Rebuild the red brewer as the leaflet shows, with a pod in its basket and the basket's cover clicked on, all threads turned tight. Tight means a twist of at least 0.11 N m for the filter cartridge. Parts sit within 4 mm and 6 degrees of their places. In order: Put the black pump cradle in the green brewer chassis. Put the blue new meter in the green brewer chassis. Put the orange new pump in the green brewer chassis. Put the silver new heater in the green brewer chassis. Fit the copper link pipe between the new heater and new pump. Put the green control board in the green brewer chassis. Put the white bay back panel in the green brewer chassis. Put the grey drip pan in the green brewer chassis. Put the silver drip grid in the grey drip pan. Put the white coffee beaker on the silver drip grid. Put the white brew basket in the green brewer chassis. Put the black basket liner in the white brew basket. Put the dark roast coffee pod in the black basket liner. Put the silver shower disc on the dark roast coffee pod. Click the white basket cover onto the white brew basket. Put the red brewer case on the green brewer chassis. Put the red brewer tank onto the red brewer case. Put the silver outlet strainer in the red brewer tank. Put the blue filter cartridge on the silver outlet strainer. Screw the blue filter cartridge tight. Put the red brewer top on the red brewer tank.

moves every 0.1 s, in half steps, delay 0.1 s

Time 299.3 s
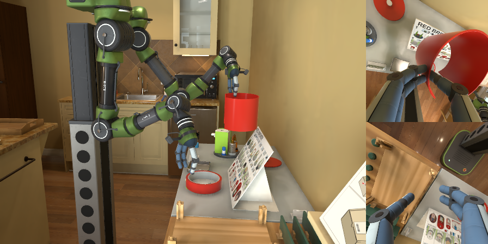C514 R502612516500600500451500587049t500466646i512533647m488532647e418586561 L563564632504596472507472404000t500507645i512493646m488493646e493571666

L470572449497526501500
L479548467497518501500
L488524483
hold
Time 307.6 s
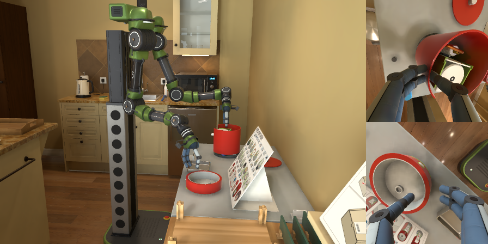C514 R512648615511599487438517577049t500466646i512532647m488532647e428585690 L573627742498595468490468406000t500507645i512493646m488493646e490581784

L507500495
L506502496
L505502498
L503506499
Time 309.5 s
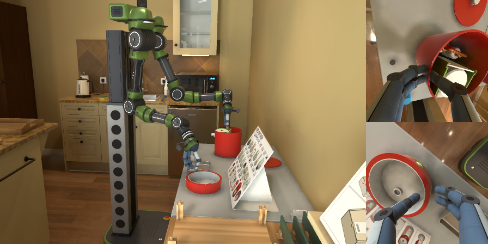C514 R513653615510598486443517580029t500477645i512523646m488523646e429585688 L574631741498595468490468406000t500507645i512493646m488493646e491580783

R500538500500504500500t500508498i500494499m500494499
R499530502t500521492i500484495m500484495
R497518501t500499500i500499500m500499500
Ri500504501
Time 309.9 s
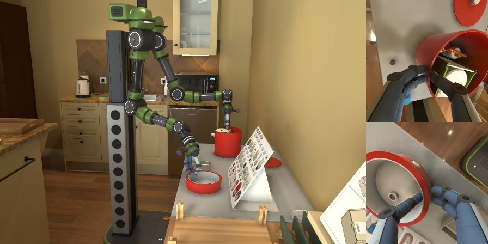C514 R513658615510598486445517581010t500488642i512515644m488515644e430585687 L574631741498595468490468406000t500507645i512493646m488493646e491580783

Rt500487505i500508503m500508503
Rt500494502i500504501m500504501
Rt500499500
hold
Rt500506500i500495500m500495500 L497498501500500500500t500484492i500514493m500511496
Rt500505500 Lt500501500i500501500m500501500
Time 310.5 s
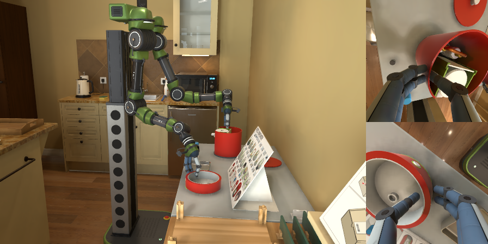C514 R513659615510598486445517581027t500478645i512522647m488522647e430585687 L574631741498595468490468406000t500507645i512493646m488493646e491580783

Rt500505500i500495500m500495500 Lt500501500i500498500m500499500
Rt500505500i500495500m500495500 Lt500502500i500497500m500497500
Rt500505500i500495500m500495500 Lt500502499i500496500m500496500
Rt500505500i500495500m500495500 Lt500502499m500496500
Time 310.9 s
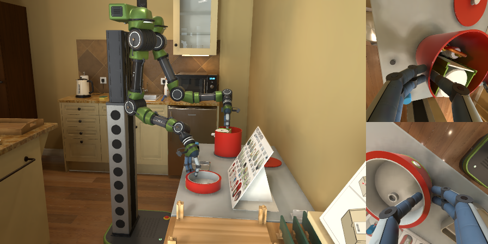C514 R513659615510598486445517581016t500483645i512516647m488516647e430585687 L574630741497595469490468406002t500510646i512491646m488491646e491580783

Rt500505500i500499500m500494500 Lt500502499
Rt500501499i500499499m500499499 Lt500502500
Rt500512494i500489495m500490495 Lt500502500i500499500m500499500
Rt500523487i500480491m500481491 Lt500502501
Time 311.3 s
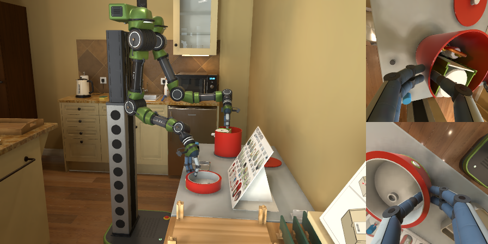C514 R513659615510598486445517581009t500487645i512513646m488513647e430585687 L574630741497595468490468406008t500513645i512488646m488488646e491580783

Rt500531481i500474487m500475487 Li500499501m500499501
Rt500529482i500476488
R497492501 L497494501t500501500i500499500
R497482501 L497486501
R500456504 L497474501
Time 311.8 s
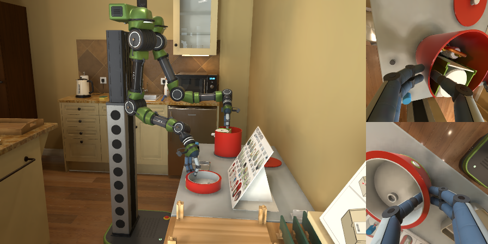C514 R513659615510599486445517581006t500489644i512512646m488511646e430585687 L574630741497595468490468406011t500515645i512487647m488486647e491580783

R502426510 L497464501
R508398524 L490464511503498499500
R517382547498502499500 L477474527504496500500
R526378569 L458486548509494500500
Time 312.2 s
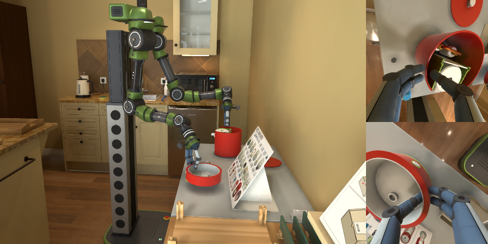C514 R514647617510599486445517582006t500489644i512512646m488511646e428585688 L573625741498595469490469405012t500515645i512486646m488487647e491580783

R533384586500504500500 L437494571513490497500
R535390594501504498500 L422498588517488497500
R538392598501504498500 L414498598519488498500
R540400603501504498500 L413498601519488498500
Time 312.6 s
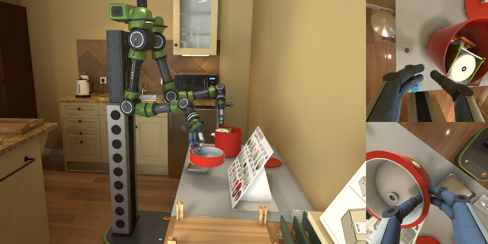C514 R520628631509599486446517583006t500489644i512512646m488511646e425585685 L564624753501597476495476403012t500515645i512486646m488487647e480584786

R544414612500506500500 L411500601521488499500
R547436620500506500500 L410500602521488499500
R552460627500506500500 L411500601520488501500
R554480633 L414500600520488501500
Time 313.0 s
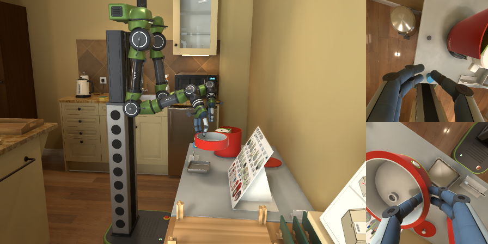C514 R527615649509598485449517584006t500489644i512512646m488511646e429586679 L549624770503599487502487401012t500515645i512486646m488487647e465587787

R553492634500506500500 L415500596520488501500
R553496634 L428498585517488502500
R553498634500506500500 L443498563513492502500
R555498635501506498500 L464500540508494502500
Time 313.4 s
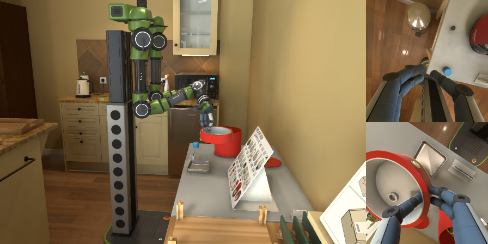C514 R536613671508598485451517585006t500489644i512512646m488511646e440587676 L536624786503600497509497400012t500515645i512486646m488487647e452587785

R555498635501506498500 L480500521506498501500
R553498634500506500500
R553498634500506500500
R551496634
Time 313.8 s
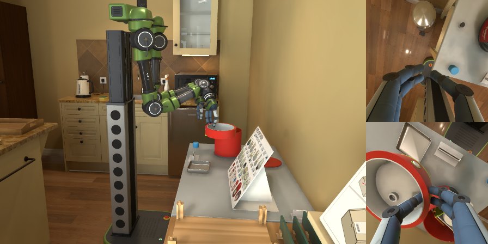C514 R546613693508599485454517587006t500489644i512512646m488511646e455586682 L533624790503600500510500401012t500515645i512486646m488487647e448587784

R551496634501504498500
R551496634501504498500
R551496634500506500500
R549496628500506500500
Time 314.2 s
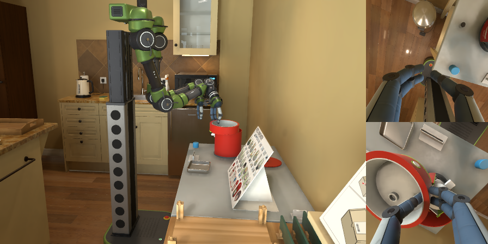C514 R555614716508599485457517588006t500488644i512512646m488511646e470582693 L533624790503600500510500401012t500515645i512486646m488487647e448586784

R545496619
R536498597501504498500
R525500566
R513504536
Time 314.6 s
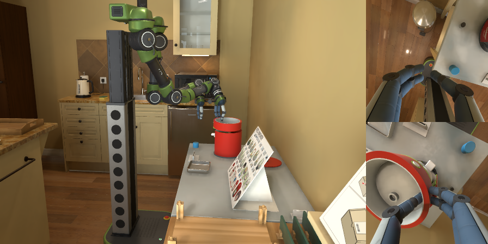C514 R563614736507599484459517590006t500488644i512512646m488511646e484572708 L533624790503600500510500401012t500515645i512486646m488487647e448586784

R503506515 L497498496
R498506504
hold
R498500499
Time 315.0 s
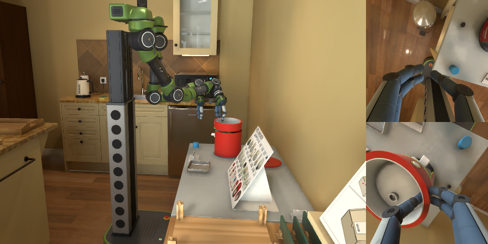C514 R564615738507599485460517590006t500488644i512512646m488511646e485571709 L533624790503600500510500401012t500515645i512486646m488487647e448586784

R498498499498500499500
hold
hold
hold
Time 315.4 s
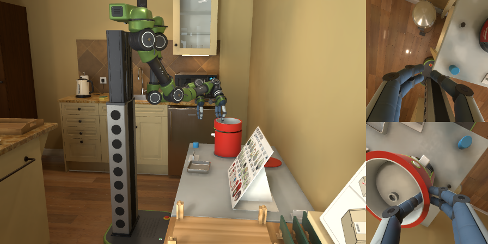C514 R564615738507599484460517590006t500488644i512512646m488511646e485571709 L533624790503600500510500401012t500515645i512486646m488487647e448587784

hold
hold
hold
R498498495 L497498496
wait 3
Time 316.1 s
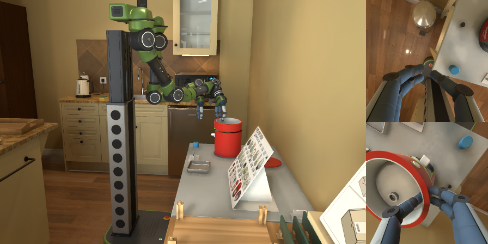C514 R564615738507599484460517590006t500488644i512512646m488511646e485571709 L533624790503600500510500401012t500515645i512486646m488487647e448586784

R496496498
hold
R496496498498500499500
R496498498496500498500
R498502499494500499500
R498506499494498499500
R498512499494498499500
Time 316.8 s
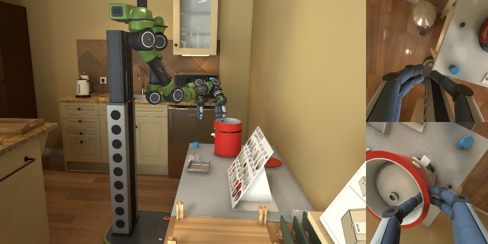C514 R564616738507598483460519590006t500488644i512512646m488511646e485571710 L533624790503600500510500401012t500515645i512486646m488487647e448586784

R496516498
R497516496
R497512496
hold
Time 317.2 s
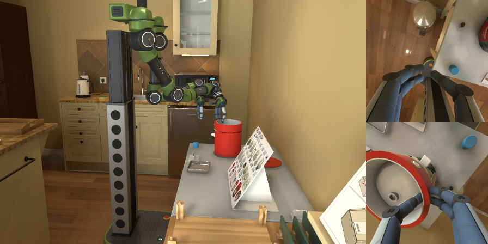C514 R564618738508598481459520589006t500488644i512512646m488511646e485571710 L533624790503600500510500401012t500515645i512486646m488487647e448586784

hold
hold
R496504496498498499500
R493504496498494499500
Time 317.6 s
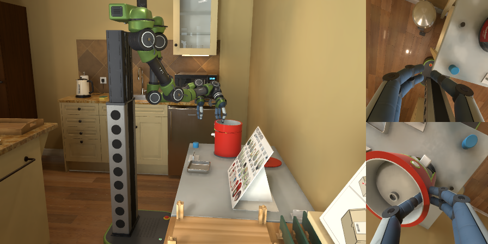C514 R564618738508598481459520589006t500488644i512511645m488511646e485571710 L533624790503600500510500401012t500515645i512486646m488487647e448586784

R491504495498492499500
R489504495500492500500
R490504493500494500500
hold
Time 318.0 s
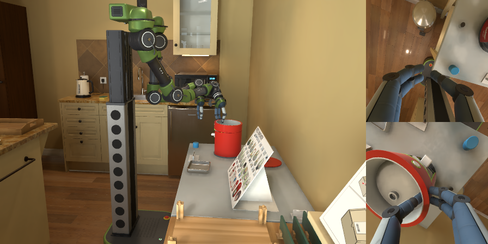C514 R563618738509598481456521587006t500488644i512511645m488511645e484572709 L533624790503600500510500401012t500515645i512486646m488487647e448586784

hold
hold
Rt500523487i500482492m500482492 Lt500504500i500495500m500495499
R498496499t500508497i500494498m500494498 Lt500508500i500491500m500491499
R498494499t500499500i500501500m500501500 Lm500492500
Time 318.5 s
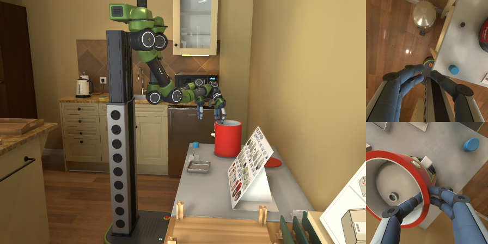C514 R563619737509598482455520587006t500488644i512512646m488511646e483572708 L533624790503600500510500401013t500516645i512486646m488486647e448587784

R498492499t500498500i500502500m500502500
R496486498t500497500i500503500m500503500
R496474498
R497450496
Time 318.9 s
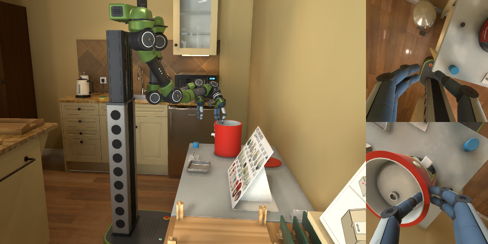C514 R563618737509598481455521587013t500485645i512515646m488514646e483572709 L533624790503600500510500401028t500523645i512478646m488478647e448586784

R498426495t500499500i500501500m500502500 L499500497
R503404481502496501500t500498500i500502500m500502500 L510500489500496500500
R506390465504492502500t500498500m500502500 L525498477500490500500
R512390441505488503500 L553498457500480500500
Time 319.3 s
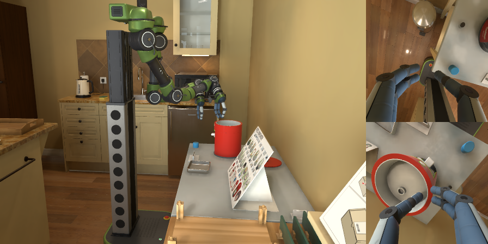C514 R563608737509598482454520587015t500484645i512516646m488516646e483572709 L534624790503600500511500401028t500523645i512478646m488478647e449587784

R517398421505484503500t500498501i500501501 L578498439500470500500
R522420399506480505500m500501501 L599500425499464502500
R527440386506476505500 L607506417499460502500
R529464376508474506500 L608526416499460502500
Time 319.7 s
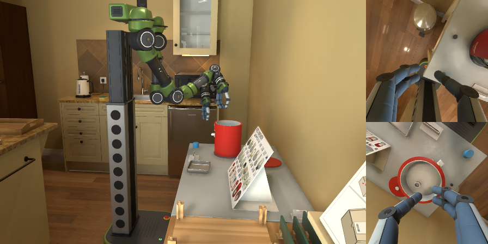C514 R567590723508599487445516582020t500481646i512518647m488518646e486573702 L547624780501600501528500404028t500523645i512477646m488478647e459587787

R530482374509472505500 L603548420498460499500
R528494373508472506500 L590576429498464499500
R528496373508472506500 L575596440498470499500
R529498371508472506500 L554614456499478497500
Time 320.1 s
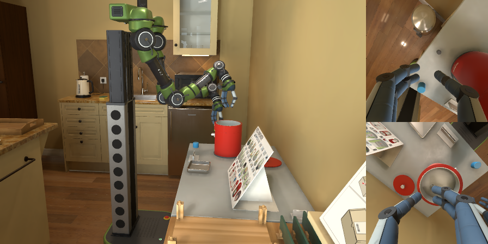C514 R572587703506600493432509573020t500481646i512518647m488518647e486575692 L564633767499600500548501412028t500523645i512477646m488478647e471586786

R530498374508472506500 L534618472499486497500
R528498378506474505500 L515600488
R526496387506476505500 L504572496
R520498412504480504500 L498542499
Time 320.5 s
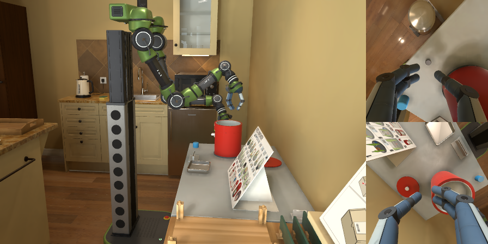C514 R577587684502600497422503563020t500481646i512518647m488518647e488575684 L570650762499600500555500416028t500523645i512477646m488478647e475585785

R514498437504486502500
R506498467
R501498485
hold
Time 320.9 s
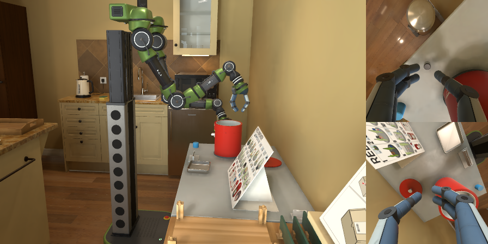C514 R580587672500600500417500555020t500481646i512518647m488518647e490575679 L570655762500600500555500417028t500523645i512477646m488478647e475585785

hold
hold
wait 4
R496500503 L499498502
hold
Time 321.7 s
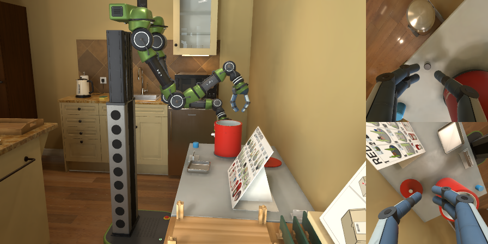C514 R580586671501600500417501555020t500481646i512518647m488518647e490575679 L570655762500600500555500416028t500523645i512477646m488478647e475585785

hold
hold
hold
L498502499
L498508499
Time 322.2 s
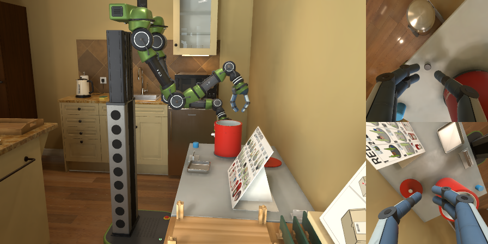C514 R580587672501600500417501555020t500481646i512518647m488518647e490575679 L570655762500600500555500416028t500523645i512477646m488478647e475585785

L499516497
L502524496
L502532496
L501536498
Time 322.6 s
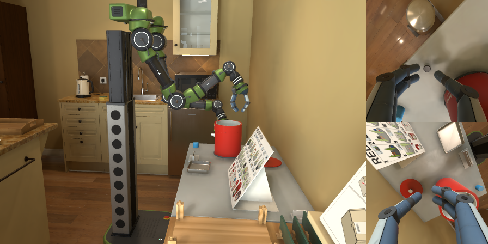C514 R580587672501600500417501555020t500481646i512518647m488518647e490575679 L571658762500600500555500416028t500523645i512477646m488478647e476585785

L498532499
L497524501
L497514501
hold
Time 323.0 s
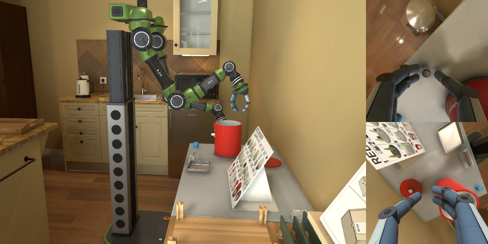C514 R580587672501600500417501555020t500481646i512518647m488518647e490575679 L571664762500600500555500416028t500523645i512477646m488478647e478584785

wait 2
Lt500496500i500503500m500504500
Li500504500m500505500
Lt500496500i500504500m500505500
Lt500496500i500504500m500505500
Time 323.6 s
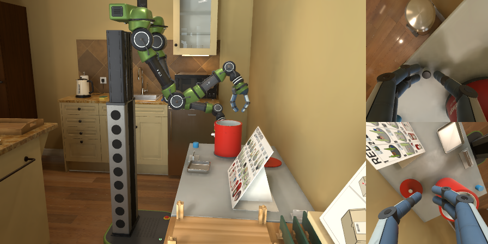C514 R580587672501600500417501555020t500481646i512518647m488518647e490575679 L571664762500600500555500416023t500521645i512479646m488481647e478584784

Lt500496500i500504500m500505500
Lt500496500i500504500m500505500
Lt500496500i500504500m500505500
Lt500496500i500504500m500506500
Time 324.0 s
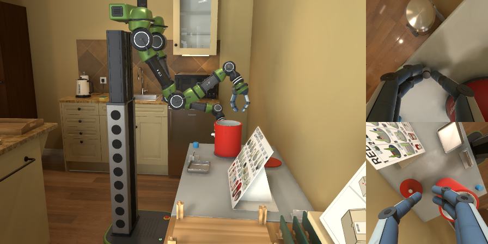C514 R580587672501600500417501555020t500481646i512518647m488518647e490575679 L571664762500600500555500416013t500516645i512484646m488487647e478584785

Lt500501500i500504500m500501499
Lt500501500i500504500m500500499
Li500504500
Li500504500
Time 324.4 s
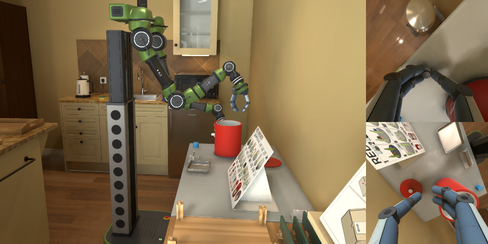C514 R580587672501600500417501555020t500481646i512518647m488518647e490575679 L571664762500600500555500416011t500516646i512489646m488488647e478584785

Lt500497499i500501499m500502499
Lt500492497i500504498m500506498
L498498499
L498490499t500492497i500505498m500507498
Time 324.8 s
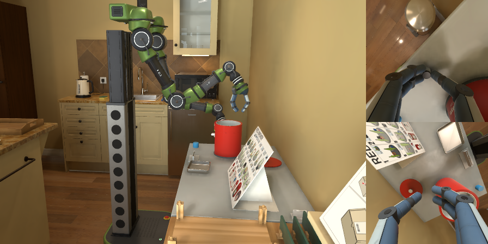C514 R580587672501600500417501555020t500481646i512518647m488518647e490575679 L571664762500600500555500416009t500515645i512490646m488488646e478584785

L498476499t500491496i500507497m500508497
L498446499t500491496m500509496
L497416501i500507497
L497388501
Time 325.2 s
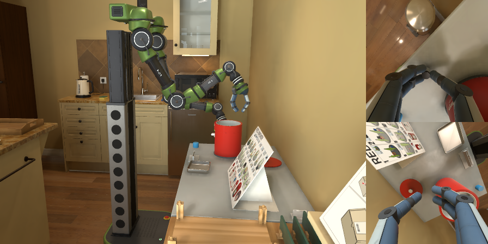C514 R580587672501600500417501555020t500481646i512518647m488518647e490575679 L571661762500600500555500416007t500513644i512490646m488488646e477585785

L497372501t500491496i500508497m500510496
L498364499t500489496i500509497m500511496
L499362497t500487495i500510496m500512495
L502362487502506501500m500513495
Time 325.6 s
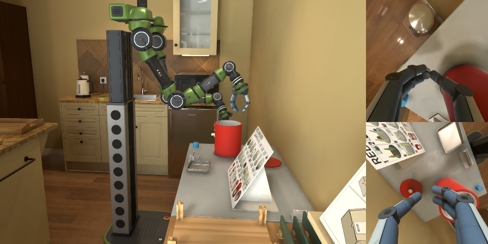C514 R580587672501600500417501555020t500481646i512518647m488518647e490575679 L571641762501600500555499416006t500513644i512491646m488489646e474585785

L503364472501510503500
L507372447501520503500
L510382427499528502500
L514400406500536500500
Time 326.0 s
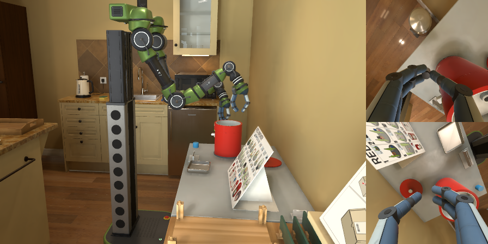C514 R580587672501600500417501555020t500481646i512518647m488518647e490575679 L572616756500600500549500413006t500513644i512491646m488489646e482583783

L517418392500540500500t500489496i500508497m500511496
L519444382500544500500t500492497i500506497m500509496
L520468376499546502500
L520486376499546502500
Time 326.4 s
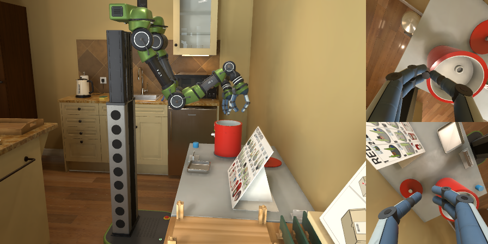C514 R580587672501600500417501555020t500481646i512518647m488518647e490575679 L575604739500600501528500404006t500513645i512491646m488489646e494579776

R497498501 L519496382500544500500
L514510402498538499500t500490496i500508497m500511496
L510524427498528499500t500488495i500509496m500512495
L504552457498518499500t500487495i500510496m500513495
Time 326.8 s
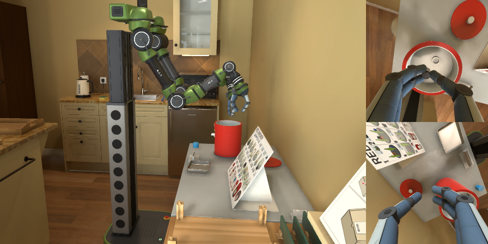C514 R580587672501600500417501555020t500481646i512518647m488518647e490575679 L578604720500600501503501400006t500513645i512491645m488489646e502573768

L501570480t500489496i500508497m500511496
L498570495t500492497i500506498m500509496
L497554501
L497530501
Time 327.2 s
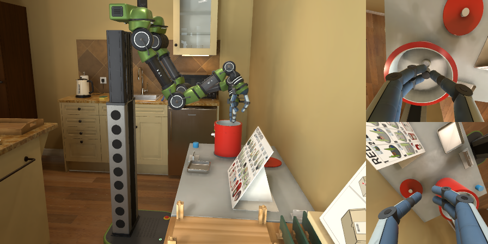C514 R580587672501600500417501555020t500481646i512518647m488518647e490575679 L579613716500600501498501400006t500513645i512491646m488489646e501573767

L497514501m500510496
hold
hold
hold
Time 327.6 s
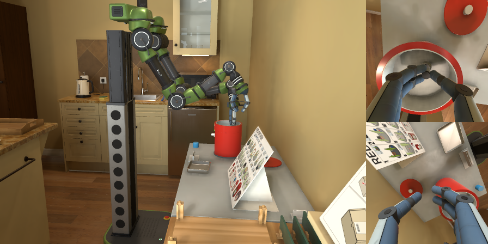C514 R580587672501600500417501555020t500481646i512518647m488518647e490575679 L579617716500600500498500400006t500513645i512491646m488489646e500574767

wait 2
L499502502501500498500
L501506503504500497500
L501512503
L499516502
L499518502
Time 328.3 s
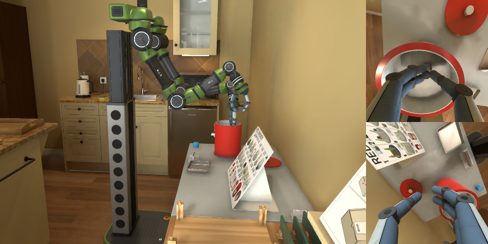C514 R580587672501600500417501555020t500481646i512518647m488518647e490575679 L579619716501600502498502400006t500513645i512491646m488489646e500574767

L497518501
L497512501
hold
Lt500491497i500507497m500511496
